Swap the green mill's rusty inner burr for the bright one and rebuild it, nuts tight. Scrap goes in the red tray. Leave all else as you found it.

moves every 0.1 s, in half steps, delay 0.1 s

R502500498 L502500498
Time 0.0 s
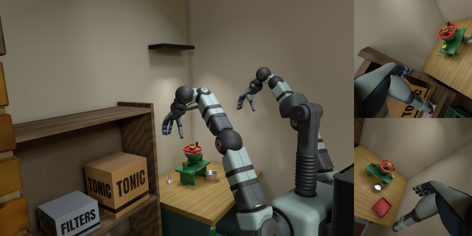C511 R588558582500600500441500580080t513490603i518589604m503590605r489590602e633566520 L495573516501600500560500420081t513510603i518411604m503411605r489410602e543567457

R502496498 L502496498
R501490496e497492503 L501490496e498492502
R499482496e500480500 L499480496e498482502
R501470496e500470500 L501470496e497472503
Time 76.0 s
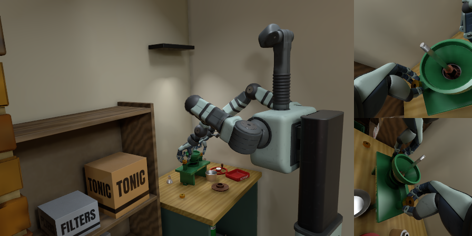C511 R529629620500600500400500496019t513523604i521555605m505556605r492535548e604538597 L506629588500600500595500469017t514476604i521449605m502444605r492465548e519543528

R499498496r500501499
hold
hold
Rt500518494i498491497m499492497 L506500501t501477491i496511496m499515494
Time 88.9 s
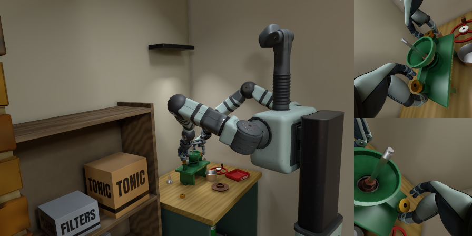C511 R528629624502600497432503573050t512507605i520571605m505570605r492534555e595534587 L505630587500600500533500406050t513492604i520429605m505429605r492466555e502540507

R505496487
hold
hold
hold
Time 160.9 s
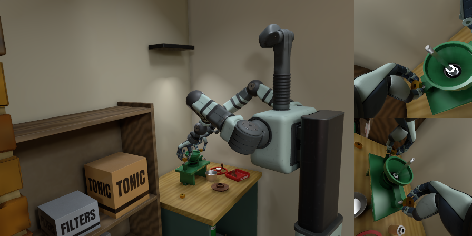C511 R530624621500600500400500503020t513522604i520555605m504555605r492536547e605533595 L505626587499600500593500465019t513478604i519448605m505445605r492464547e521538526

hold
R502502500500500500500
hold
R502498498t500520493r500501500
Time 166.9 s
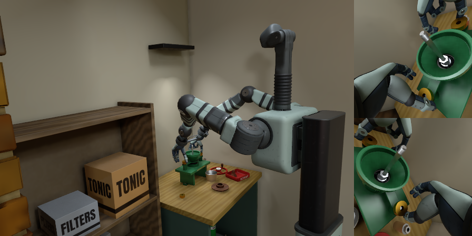C511 R525630624513599496406513532044t504514604i520570605m505571605r492534555e594541591 L499631593509599488559485421068t519510603i520430605m505430605r492466555e511542520

R484502475t508492500 L508498525t493476500
R478502484t510497500 L510500510t491476499
R474500491t509501501 L514500489t489481498
R472496496t508506501 L515496474
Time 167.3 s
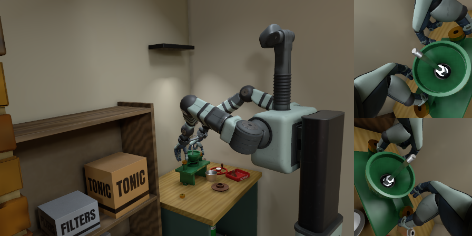C511 R523631621514599495406515532059t510498604i520570605m505571605r492534555e593540589 L502632597509599489560486421046t515488603i520430605m505430605r492466555e514542523

R475496508t504510501 L504498471t493496500
R486498521t500512500 L493500469t493505501
R500496529t496512500 L481502471t490511502
R513498530t494510500 L472504473t487517502
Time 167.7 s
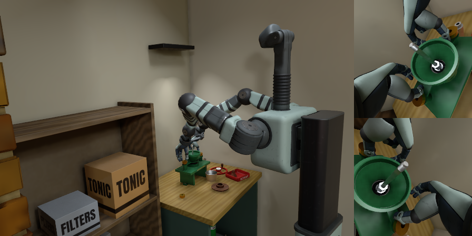C511 R518630622513599495406514532054t524504604i520570605m505571605r492534555e591543588 L504631594509599490560487421032t520474602i520430605m505430605r492466555e512540520

R522498526t487508500 L467504479t482520501
R532500514t485501500 L464504485t480523501
R533502493t487494501 L468504493t475523500
R530500477t490489501e521486512 L475504497t473521498
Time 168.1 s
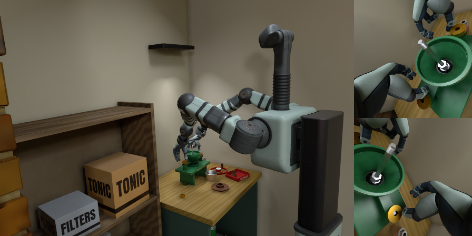C511 R522630627513599495406514533038t514520603i520570605m505571605r492534555e593543590 L500631595509599490560486421042t526484604i520430605m505430605r492466555e511540519

R521498465t495488501e514486507 L489504498t471520497
R508496463t498490500 L504506499t471519495
R493496469t502493500 L522506497t479519494
R481496480t505497500 L532502497t492515495
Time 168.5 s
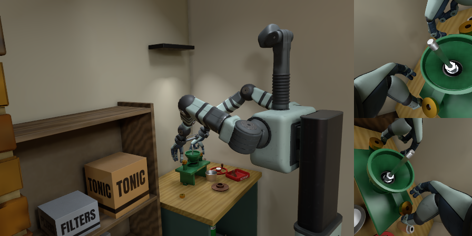C511 R525630621513599496406514532052t505506604i520570605m505571605r492534555e596538591 L498631596508599489561486422053t496495602i520430605m505430605r492466555e512542522

R472498496t506500500 L533500493t501509498
R465500508t506504501 L526500488t509503501
R465500520t503506501 L512502481t515498504
R473500528t500508500 L499502476t516494504
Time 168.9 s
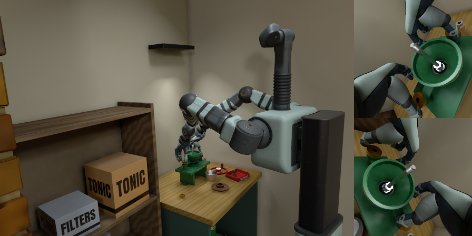C511 R519630620513599495406514532057t515500604i520570605m505571605r492534555e592541589 L503631594509599489560486421064t495506599i520430605m505430605r492466555e513541521

R490500531t497509500 L489500478t514489504e482502483
R508498529t494507500 L486498481t510489503
R526498515t497502500 L484496491
R540496506t499500500 L481494506t503493501
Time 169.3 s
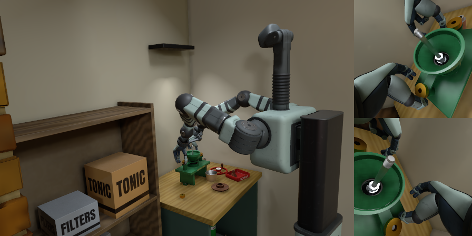C511 R517630626513599495406514532048t513510604i520570605m505571605r492534555e590546589 L500632590509599489560486421055t511497604i520430605m505430605r492466555e510540518

R542498495t500497500 L478494521t502493500
R540502485t501491500 L481494535t502491500
R530504471t503487501 L494496538t505490500
R519502465t506486501 L511498530t505492500
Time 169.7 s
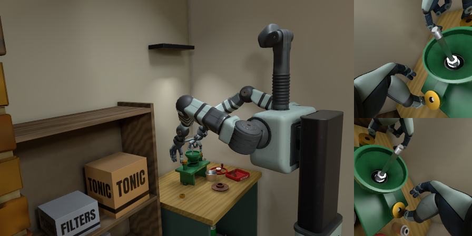C511 R524630625513599496406514532043t507515604i520570605m505571605r492534555e595541591 L495631595509599489560486421050t510492604i520430605m505430605r492466555e510542520

R501498465t509490500 L521498512t502498500
R484496475t506496500 L528498496t500502500
R471498488t500502500 L529500481t499504500
R466500501t498505500 L527500472
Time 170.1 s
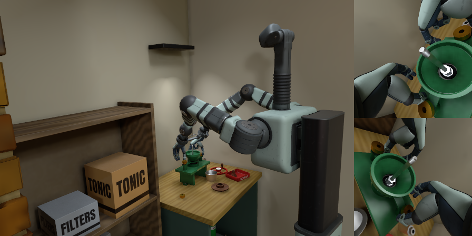C511 R523630620513599496406514532055t515503604i520570605m505571605r492534555e595538590 L500631598508599489560486421044t514487604i520430605m505430605r492466555e513543523

R466500514 L522502462t498509501
R470496523t496509500 L511504459t495513501
R486496528t493510500 L492502465t493512500
R502498528t491508500 L479502478t494507500
